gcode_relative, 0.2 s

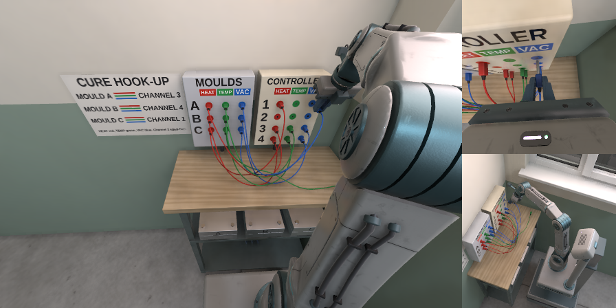R 538 -187 275, 48 0 -88, -1 -100 -1, 13. Base. Camera 8 145 538, 76 -4 -65, -6 -100 0

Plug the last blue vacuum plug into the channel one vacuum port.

G91 G1 X13.0 Y-0.5 Z0.1 A0.0 B0.0 C0.0 S0.0
